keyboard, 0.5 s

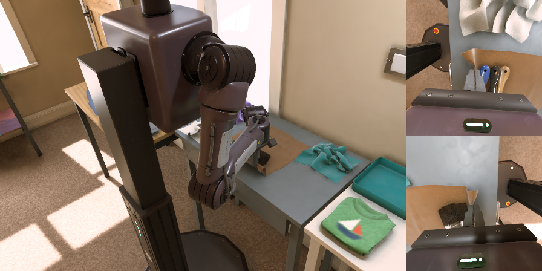R 119 761 837, -1 100 0, -79 -1 -61, 2. L 9 763 978, 0 100 -1, 79 1 62, 2. Base. Camera 1613, -6 59 80, 100 10 0

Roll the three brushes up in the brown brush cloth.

R> d14 r13 w11 L> d15 r13 w12
